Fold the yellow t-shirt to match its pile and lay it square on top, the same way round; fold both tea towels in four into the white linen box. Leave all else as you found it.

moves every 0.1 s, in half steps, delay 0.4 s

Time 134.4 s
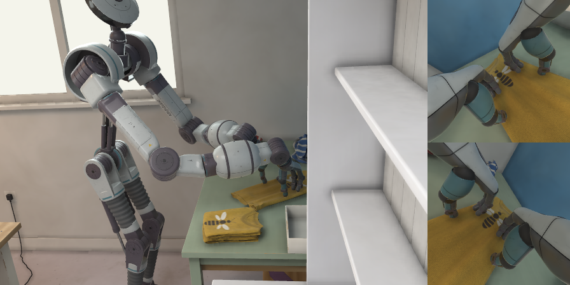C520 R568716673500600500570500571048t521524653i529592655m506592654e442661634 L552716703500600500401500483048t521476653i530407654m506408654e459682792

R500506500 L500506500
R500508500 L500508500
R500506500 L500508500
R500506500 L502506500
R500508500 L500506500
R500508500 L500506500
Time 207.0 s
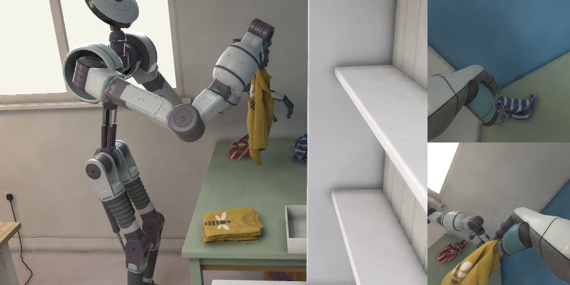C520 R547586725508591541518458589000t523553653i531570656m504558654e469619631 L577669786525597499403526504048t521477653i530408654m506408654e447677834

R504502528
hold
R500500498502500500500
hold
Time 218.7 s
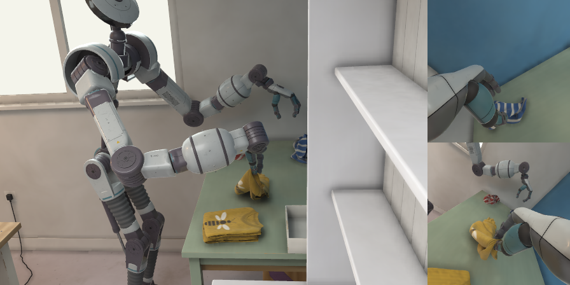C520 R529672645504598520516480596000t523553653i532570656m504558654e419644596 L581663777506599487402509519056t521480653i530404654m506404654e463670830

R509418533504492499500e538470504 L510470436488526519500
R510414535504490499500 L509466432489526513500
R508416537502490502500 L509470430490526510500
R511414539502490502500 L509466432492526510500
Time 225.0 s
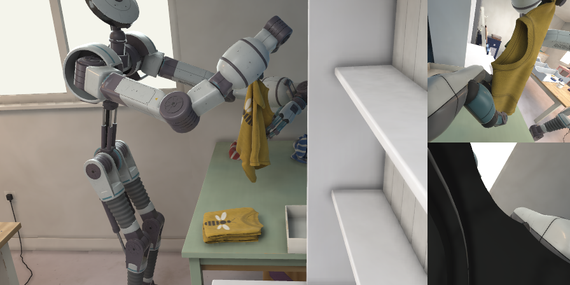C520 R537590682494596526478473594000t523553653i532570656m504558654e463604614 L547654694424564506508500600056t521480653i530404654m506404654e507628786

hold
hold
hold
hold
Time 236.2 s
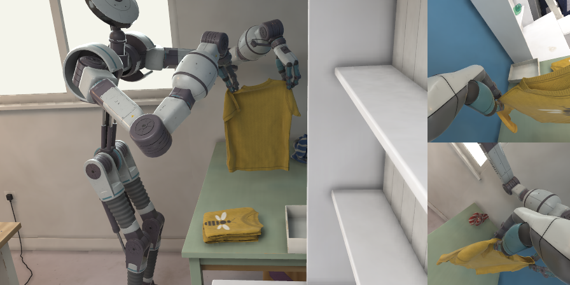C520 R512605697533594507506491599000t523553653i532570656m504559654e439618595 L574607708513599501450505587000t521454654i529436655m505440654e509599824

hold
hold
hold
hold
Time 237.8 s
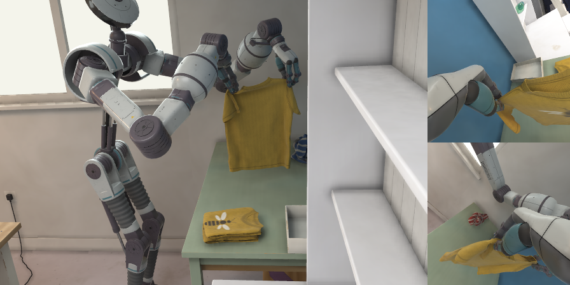C520 R512606697533594507506491599000t523553653i532570656m504559654e439618595 L574606709513599501450505587000t521454654i529436655m505440654e507623805

hold
hold
hold
hold
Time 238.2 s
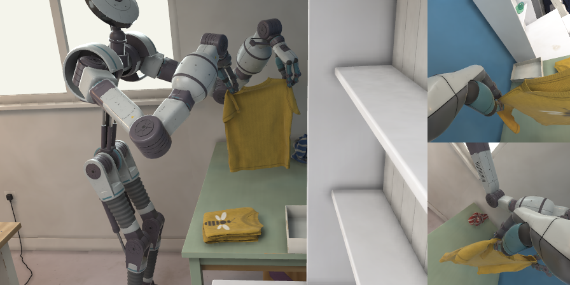C520 R512606697533594507506491599000t523553653i532570656m504559654e439618595 L574606709513599502450505587000t521454654i529436655m505440654e504633792

hold
L502500500
R498500500 L500500502
R498500517 L498500519498494498500
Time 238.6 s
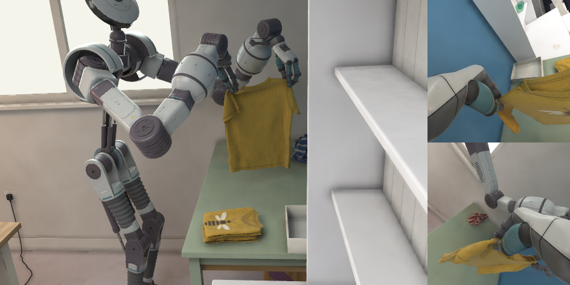C520 R512606698533594507506491599000t523553653i532570656m504559654e439618595 L574606709513599502450505586000t521454654i529436655m505440654e504632792

R495500540 L495500540498488498500
R492502563500500498500 L494502563497482497500
R491504578 L490502576497480497500
R490506584 L490506582497476497500
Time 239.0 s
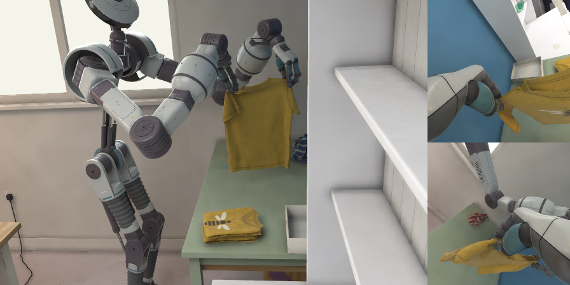C520 R512606698533594507506491599000t523553653i532570656m504559654e439619595 L574606710514599502449505586000t521454654i529436655m505440654e504633793

R493506586 L490506584497476497500
R492510584500502500500 L492510582499480496500
R492512584502502500500 L494512581499482496500
R492516584502502500500 L494518581499484496500
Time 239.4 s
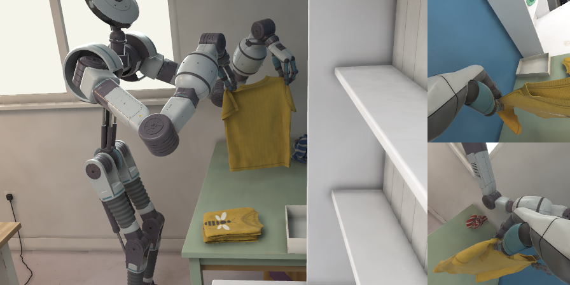C520 R510607713534594506506491599000t523553653i532570656m504559654e448619603 L572607725516599502437509577000t521454654i529436655m505440654e500638803

R494520581502504500500 L494522581498486498500
R495532569502506500500 L495536567498486498500e461534544
R496546548504508501500 L498548546499486496500
R501558506505512503500 L503560503
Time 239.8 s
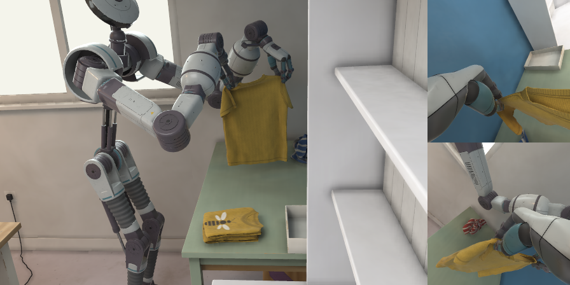C520 R509610730533594506508491599000t523553653i532570656m504559654e457620613 L571609742519598503428512568000t521454654i529436655m505440654e494643816

R507562468507516505500 L509562465
R512562444507516505500 L512562444502502502500
R511564440507516505500 L512562442500504502500
R510562444505516503500 L512562444500506502500
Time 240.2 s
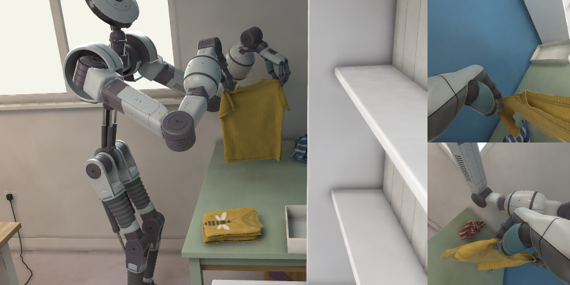C520 R509619740533594505514490598000t523553653i532571656m504559654e459626619 L570619752521598503422515561000t521454654i529436655m505440654e486651823

R509564449504518501500 L511564448500506502500
R509564451504518501500 L511562448500508502500
R509568447506518501500 L511564448500508502500
R510566444506518501500 L510564446499508504500
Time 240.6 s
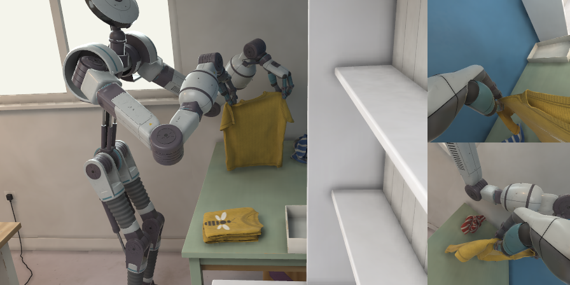C520 R511632728530595506526486595000t523553653i532571656m504559654e446635611 L573632740519598504424513564000t521454654i529436655m505440654e484656818

R510566444506518501500 L510566446499506504500
R509564447506518501500 L510564446500506502500
R509564447506518501500 L510564446500508502500
R509564447504518501500 L510562446499508504500
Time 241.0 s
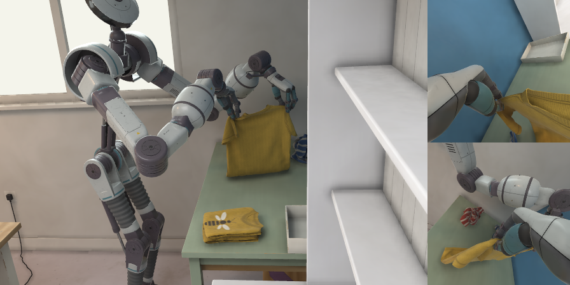C520 R513646718530595506539482590000t523553653i532570656m504559654e432642603 L575645729517599503427510568000t521454654i529436655m505440654e482659812

R510566444504518501500 L512562446499508504500
R510566446506520501500 L512562446500506502500
R510564446508522500500 L510562446500506502500
R509562447508524500500 L509562447498506502500
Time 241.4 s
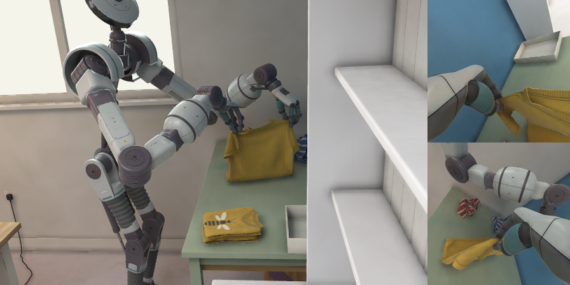C520 R515659706530595506550479584000t523553653i532570656m504559654e418647598 L577659717514599503431508572000t521454654i529436655m505440654e481662805

R510564444506524501500 L510562446498506502500
R510564444506524501500 L510564446498506502500
R512564444506524501500 L512562444499506504500
R512564442506524501500 L512562444499506504500
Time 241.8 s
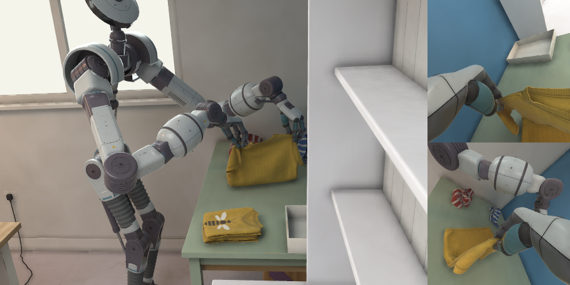C520 R517672695530595506563475574000t523553653i532570656m504559654e405651596 L579672706512599502434506575000t521454654i529436655m505440654e481664797

R512562444508524500500 L511560440498506502500e514488470
R512562442508524500500 L509560441498506502500e517482474
R512560442506524501500 L512556444498506502500
R511558440506524501500 L513556440499504504500
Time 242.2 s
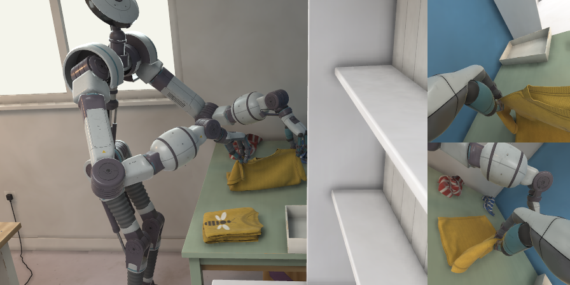C520 R519686683530595506574473561000t523553653i532570656m504559654e394655596 L582686694508600501437504578000t521454654i529436655m505440654e481664788

R511560438506524501500 L513556438499504504500
R512558436506522501500 L512554436499506504500
R513556438506522501500 L513552438498506502500
R513550440506520501500 L513548440498504502500
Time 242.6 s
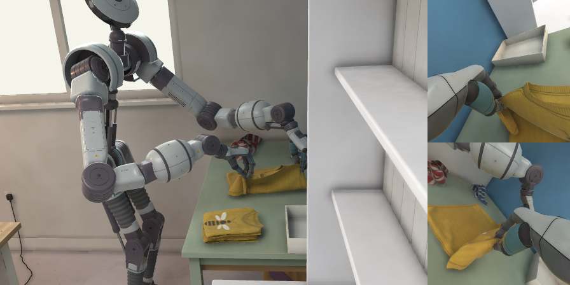C520 R522698671530595506584470546000t523553653i532570656m504559654e386659597 L584698682505600501440502580000t521454654i529436655m505440654e484660779

R510546446504518501500 L510544444498504502500
R510534453502516500500 L508534453498504502500
R507528466502512500500 L506526464
R503516479502508500500 L504514481
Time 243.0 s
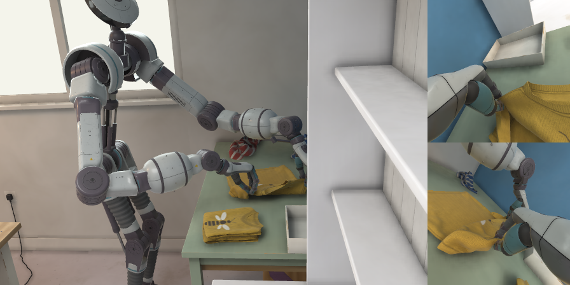C520 R524710658530595506590469531000t523553653i532570656m504559654e380663600 L586710669502600501443500582000t521454654i529436655m505441654e486655765

L503504493
hold
hold
hold
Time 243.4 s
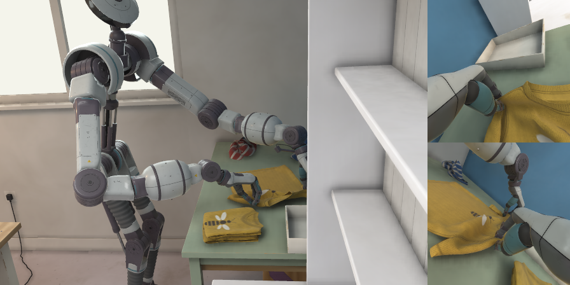C520 R525716650531595506592469522000t523553653i532570656m504559654e377665602 L587715661500600500445500583000t521454654i529436655m505441654e488650755

hold
R502500498t502528487i497477490m502493495 L501500496t504467486i499523490m502508495
R501500496t501515493i498487494m502501498 L503500493t503480492i500512495m501499498
R503500493t499493499i499505499m501514501 L502500491t500501497i500490500m500484500
R501500494t499478501i501515500m500520501 L500502492t499514500i499481500m500479501e510488498
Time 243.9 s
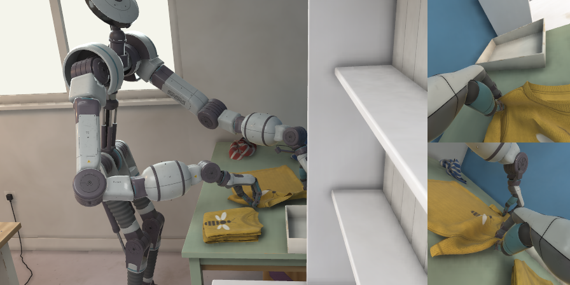C520 R525716650531595506593469522000t523553653i532570656m504559654e377665602 L588715661501600500445500583000t521454654i529436655m505441654e488650755

R501500494t499476501i500514499m501517500 L500502490t500518500i500480500m500483500e513486501
R501500494m501515500 L503502493i500486499m500488500e510486500
Rt500494500i500502499m501508500 L500502492t500506500i500495499m500494500e507490496
R501500496 L500502492t500501500e507490496
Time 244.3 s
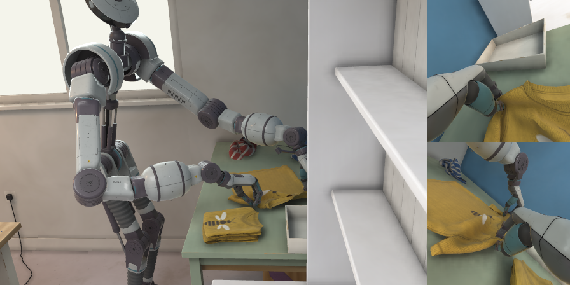C520 R526716649531595506593469522000t522551652i530573655m505567654e377665601 L588715660501600500445500583001t522453652i530432655m506431654e488649754

R501500496t500501500 Lt500499500e505494497
hold
L500498500498502500500
hold
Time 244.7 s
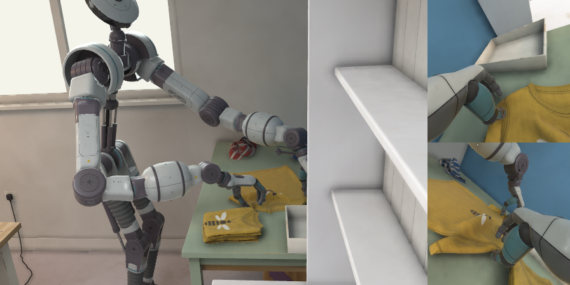C520 R526716648531595506593469522035t521530653i530585654m506585654e377664601 L588716658501600500445500583035t522470653i530415654m506415654e490646753

hold
hold
R480492492t500496500i500504500m500504500 L512480489t500504500i500496500m500495500e516472490
R462480486t500494500i500506500m500506500 L522454481502498500500t500506500i500494500m500494500e532448489
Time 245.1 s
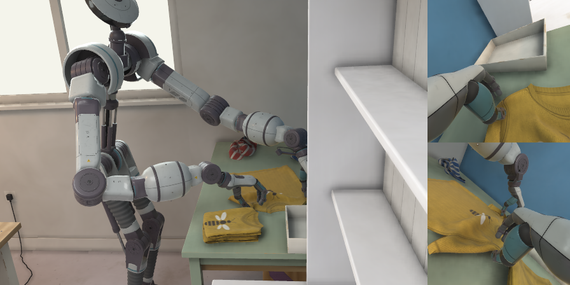C520 R526716647531595506593469522034t521531653i530585654m506585654e378664601 L588716658500600500445501584034t522469653i530415654m506415654e490646753

R460458488499500504500 L521422483500490498500e534456513
R470440496500500508500 L507414496498482498500e523486540
R482418502499500513500 L500408508496478499500
R493406504499500515500 L497406515495476497500
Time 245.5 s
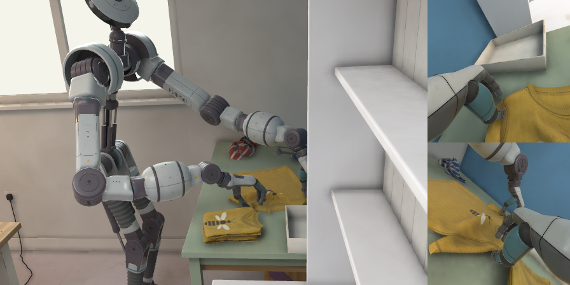C520 R523715646530595505593469522038t521529653i530587654m506587654e374662599 L590714656500600500445501584038t521471653i530413654m506412654e494640752

R501412504499500515500e538458469 L492418526497470497500
R506428501499500513500 L485434540498468498500
R513444503498500509500 L477446561500468500500
R520454506497502507500 L472456578500472500500
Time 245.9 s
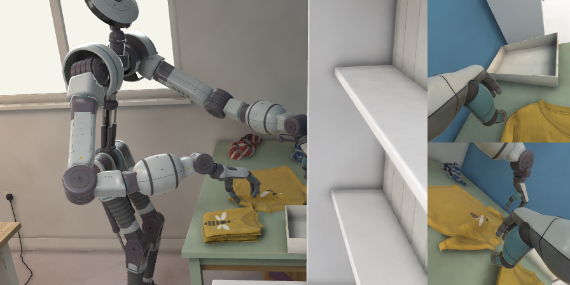C520 R517701646525597505594475522046t521525653i530591654m506591654e374655592 L591695655502600498435503576045t521475653i530409654m506409654e497639762

R522464507499502506500 L469464589500476500500
R526468506499502504500 L470472595502478502500
R526476506499500504500 L468480595503478503500
R528480506499500504500 L468482593502480502500e486518581
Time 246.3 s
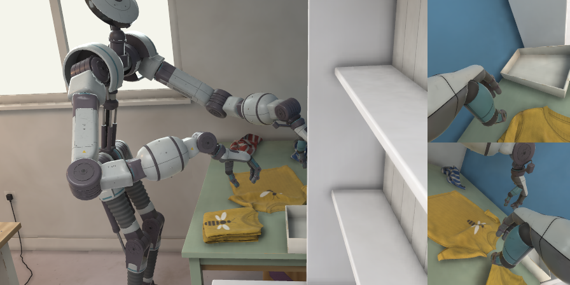C520 R519687646518598504596482522046t521525653i530591654m506591654e382651589 L588681665505600497420505559045t521475653i530409654m506409654e496645777

R530482507499502504500 L466484594502480502500e484516582
R531484509499502504500 L466488596502480502500e479514579
R535488509499502504500 L467490598500480502500
R537492508499502504500 L467492598501478504500
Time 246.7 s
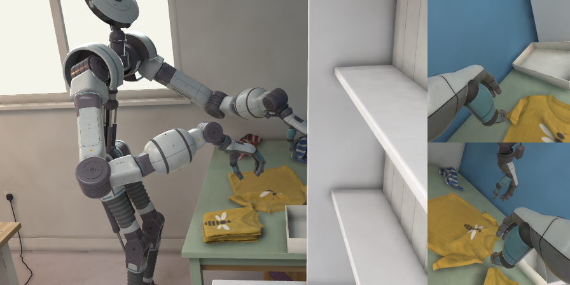C520 R524681648514599503597485521046t521525653i530591654m506591654e390650591 L581675684505600497411506545045t521475653i530409654m506409654e493650794

R541498509497502505500 L464500596503476503500
R547498510497502505500 L464504594503472503500
R559500509497502507500 L464508594503470505500
R570504509497500507500 L466514594501470506500e468510558
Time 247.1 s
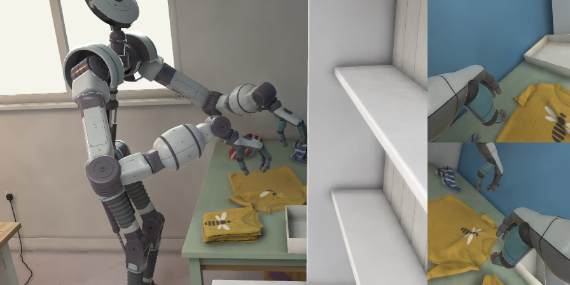C520 R531677649511599503597489520046t521525653i530591654m506591654e400651594 L574672704506600497405507531045t521475653i530409654m506409654e487654811

R582506510497500507500 L466522594501470506500e464508559
R587508511499502506500 L466526594503470505500
R585508512499502504500 L466526586503472505500
R576512510497502503500 L470528575503476505500
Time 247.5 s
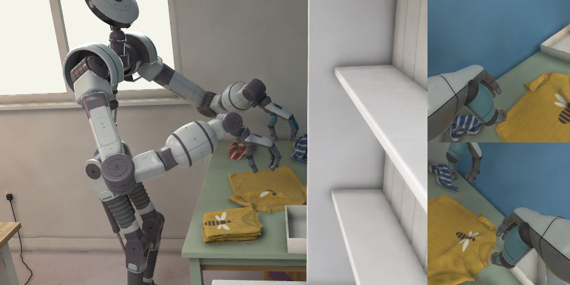C520 R541678651506600501598494519046t521525653i530591654m506591654e413652600 L566673724504600499401504511045t521475653i530409654m506409654e480657824

R563512508497500503500 L476524559501482506500
R548508505 L483518545501486504500
R527504502 L491512525
R510502500500502498500
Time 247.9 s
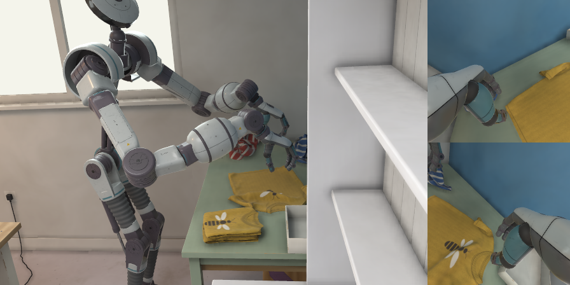C520 R559680653501600501598499518046t521525653i530591654m506591654e430650609 L559677742502600499400502490045t521475653i530409654m506409654e471660835

hold
hold
R498502500500500500500
R500500500 Le492520483
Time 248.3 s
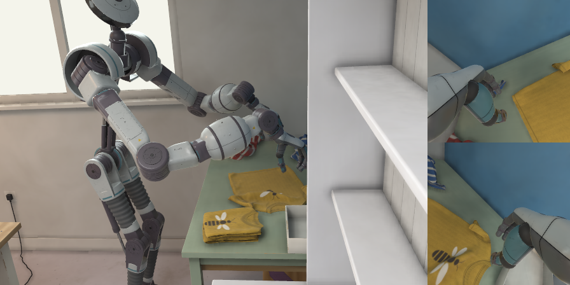C520 R567681654500600500598500518046t521525653i530591654m506591654e436649613 L556681750500600499402500482045t521475653i530409654m506409654e468660839

Le478542464
Le469552452
Le467550446
L498500500502498500500e466548442
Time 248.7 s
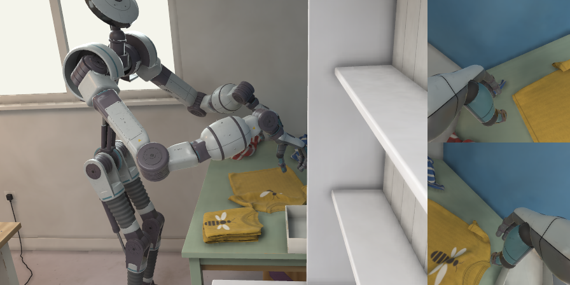C520 R567681654500600500598500518046t521525653i530591654m506591654e436649613 L556681750500600500402500482045t521475653i530409654m506409654e468662838

Le466548440
Le467544438
Le467542436
L500500500e468540431
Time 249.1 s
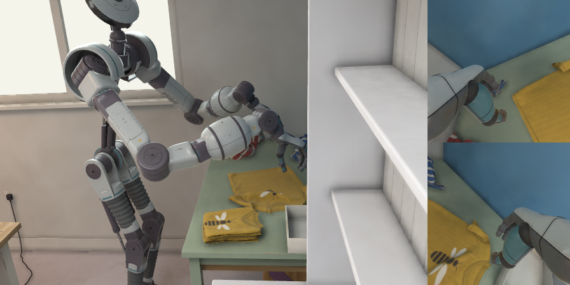C520 R567681654500600500598500518046t521525653i530591654m506591654e436649613 L556680750500600500402500482045t521475653i530409654m506409654e461672827

L500500500e475530442
Le487514470
hold
hold
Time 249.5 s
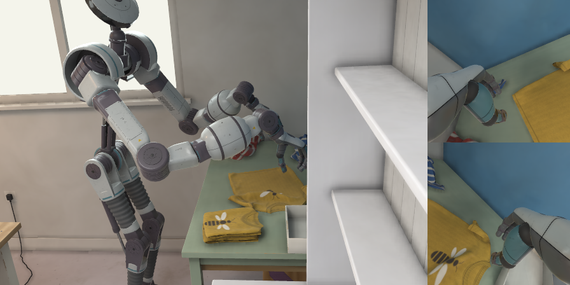C520 R567681654500600500598500518046t521525653i530591654m506591654e436649613 L556681750500600500402500482045t521475653i530409654m506409654e454681813

hold
hold
R505520497 L504520489500502500500
R511544495 L507546476
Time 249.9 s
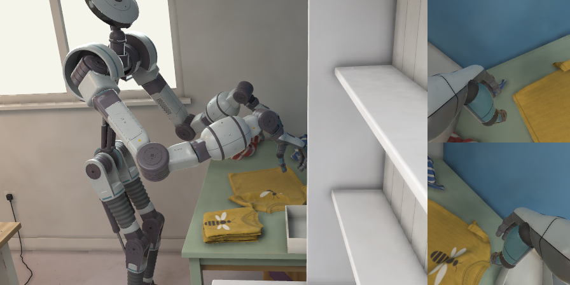C520 R567681654500600500598500518046t521525653i530591654m506591654e436649613 L556681750500600500402500482045t521475653i530409654m506409654e452683810

R516570496 L509570469500502500500
R518576496500502500500 L509576467498504500500
R513584495 L508584472
R508588498500502498500e494520518 L503588479500504498500
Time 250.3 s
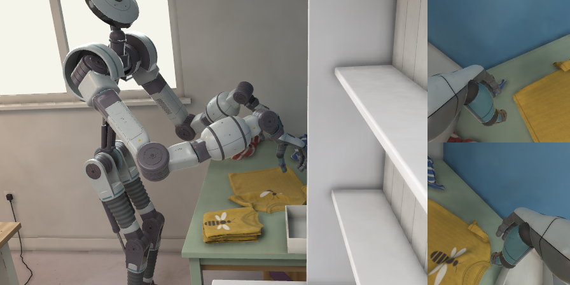C520 R568684654500600500598500518046t521525653i530591654m506591654e436650614 L556683749500600501402500483045t521475653i530409654m506409654e451684809

R504582499 L501584485
R502574498 L498574492
R498562500 L499560494498500498500
R498550500 L498548498
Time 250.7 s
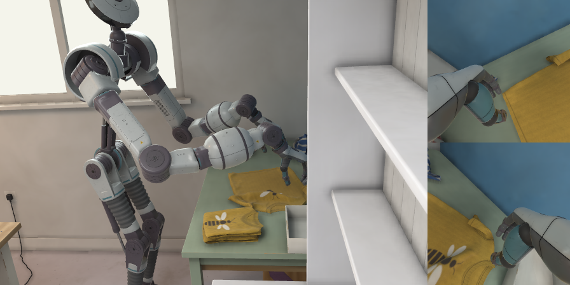C520 R571700653499600500599501517046t521525653i530591654m506591654e436654619 L558700743499600500401499485045t521475653i530409654m506409654e446687806

R500524500 L500526500
R500510500 L500510500
hold
hold
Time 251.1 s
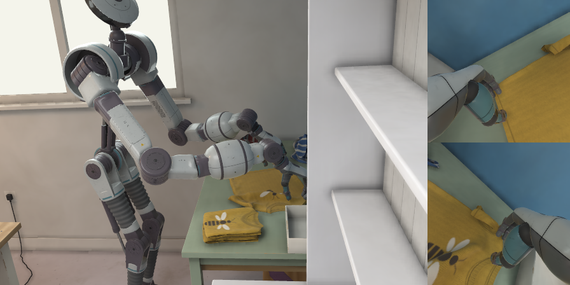C520 R571715653500600500599500516046t521525653i530591654m506591654e435658622 L557715741499600500401499486045t521475653i530409654m506409654e441689805

hold
hold
R500502500 L500502500
R500506500 L500506500
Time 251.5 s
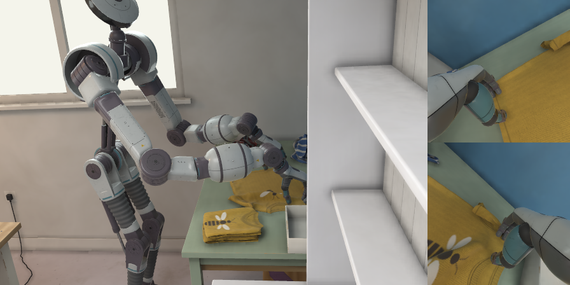C520 R571717653500600500599500516046t521525653i530591654m506591654e435658622 L557717741500600500401500486045t521475653i530409654m506409654e441689805

R500508500 L500508500
R500506500 L500508500
R500506500 L500506500
R500508500 L500508500
R500508500 L500508500
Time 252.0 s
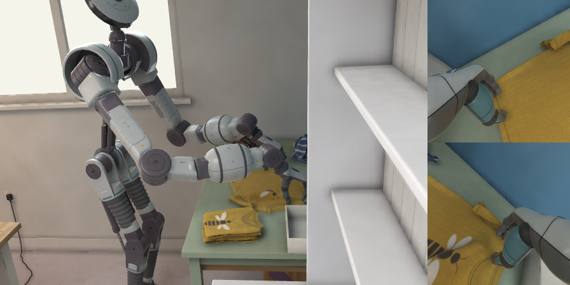C520 R571718653500600500599500516046t521525653i530591654m506591654e435659623 L557718741500600500401500486045t521475653i530409654m506409654e440689805

R500508500 L500508500
hold
Rm499501501 L500508500m500499501
Li500500501
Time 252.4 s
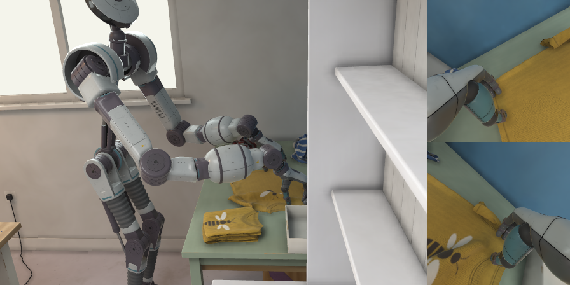C520 R571719653500600500599500516046t521525653i530591654m506591654e435659623 L558719741500600500401500486045t521475653i530409654m506409654e440689805

Rt501500500i499500501
R500508498 L500508500t500501501
hold
Rm500501501
Rt501503500i500495499m500497500 Lt500497500i500505500m500503500
Rt501505500i501493499m500495500 L500508500t500494500i500507500m500505500
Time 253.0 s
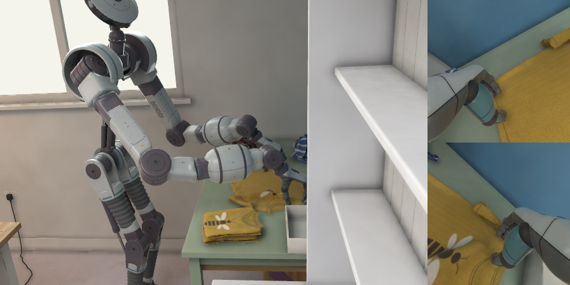C520 R571719653501600500599499516046t521525653i530591655m505591654e435659623 L557719741501600500401501486046t521475653i530409655m506409654e440689805

Rm500495500 L500506500
R500506498i500496500m500495500 Lt500494499i500507499m500505500
Rt500504500i500496500m500495500 Lt500495499i500507499m500505500
R502506500t500504500i500496500m500495500 Lt500495500i500506500m500505500
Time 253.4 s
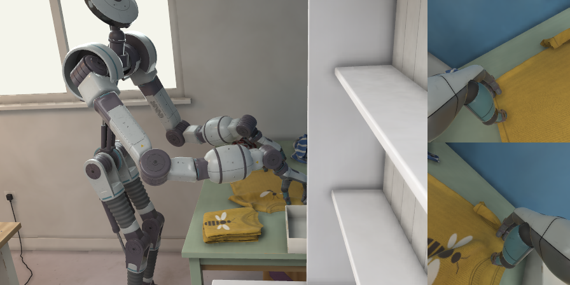C520 R571719653501600500599499517041t521526653i530587654m505589654e435659623 L557719741501600500401501486041t521473654i530412655m506411654e440689805

Rt500505500i500496500m500496500 Li500505500m500504500
Rt500505500i500496500m500496500 Lt500497500i500505500m500504500
Rt500505500i500496500m500496500 Lt500495500i500506500m500504500
Rt500505500i500496500m500496500 Lt500495500i500505500m500504500
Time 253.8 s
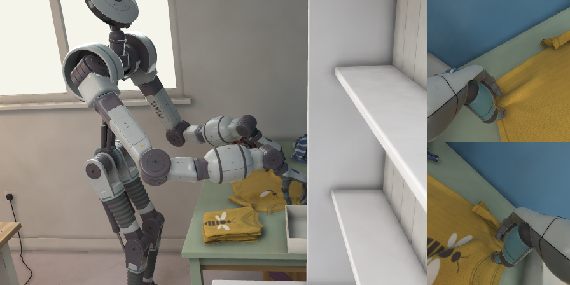C520 R571719653500600500599500516032t521529653i530582654m505582654e435659623 L557719741500600500401500486028t522467653i530419655m506418654e440689805

Rt500505500i500496500m500496500 Lt500495500i500506500m500504500
R500508498t500506500i500495500m500496500 Lt500495500i500506500m500504501
Rt500506500i500495500m500496500 L500508500t500494500i500506500m500504501
Rt500506500i500495500m500496501 Lt500494500i500506500m500505500
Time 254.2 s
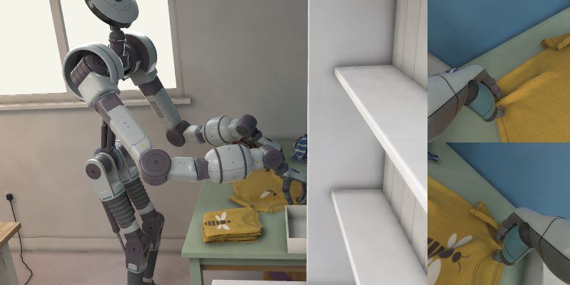C520 R571719653500600500599500516023t521534653i530577654m505577654e435659623 L557719741500600500401500486018t522463653i530425655m506423654e440689805

Rt500506500i500495500m500496501 Lt500494500i500507500m500506500
R500510500t500507500i500495500m500495500 Lt500494499i500507499m500505499
Rt500507500i500494500m500494500 Lt500493500i500507499m500505500
Rt501507499i500494500m500494500 Lt500497499i500504499m500505500
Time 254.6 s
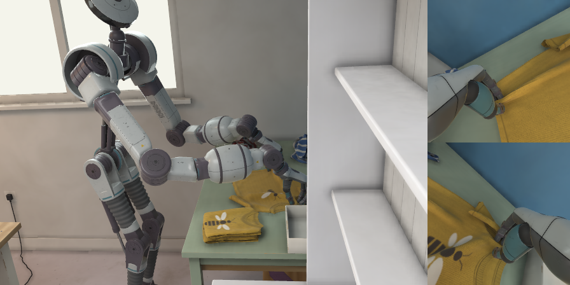C520 R571719653500600500599500516012t521539654i530572655m505572654e435659623 L558719741500600500401500486007t522457654i530431655m506428655e440689805

Rt501508499i500494499m500495500 Lm500505500
R502508498t501505499m500499499 Lm500506500
Rt502516495i499490496m501495497 Lt501484496i499512496m500503498
Rt503528490i499483493m501491496 L500506500t502473491i499518493m500505496
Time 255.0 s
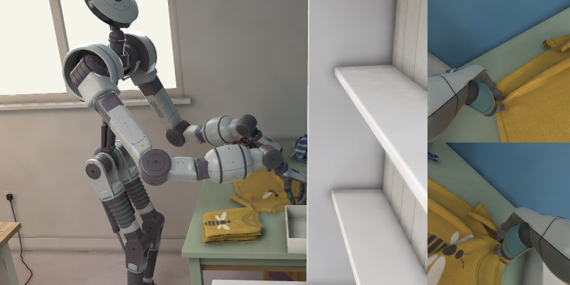C520 R571719653500600500599500516002t521544654i530566656m505566655e435659623 L557719741500600499401500486000t522455655i530434656m506434655e440689805

R500508500t504536485i498477490m501488494 Lt503463485i498524489m501507494
hold
Ri497478490 L502508500m501507496
hold
hold
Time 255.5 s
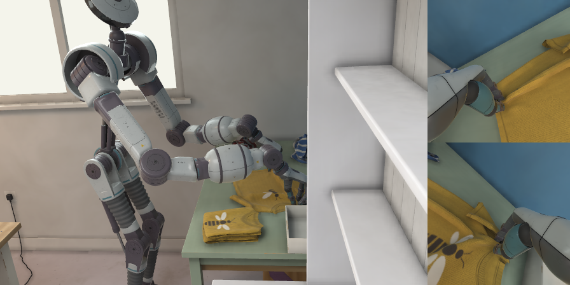C520 R571719653500600500599500516000t521545654i531565655m505565655e435659623 L557719741500600500401500486000t522454654i532436656m506437653e440689805

R500510498
hold
hold
hold
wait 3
